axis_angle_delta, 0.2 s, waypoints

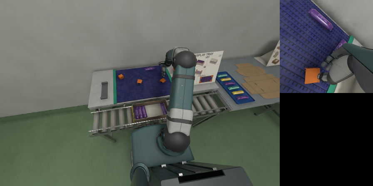R 654 -155 931, -43 -1 -90, 90 -8 -42, 18, tips 15 30 125, 22 63 125, 4 63 125. Base. Head -7 56. Camera 12 164 1610, 56 -7 -83, -12 -99 0

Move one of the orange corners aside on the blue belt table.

position: 0.0 0.1 0.0; rotation: -0.07 0.00 -1.00 0.3; gripper: 1.8; thumb: 0.0 0.0 0.0; index: 0.0 0.0 0.0; middle: 0.0 0.0 0.0
base: 0.0 0.0 0.0
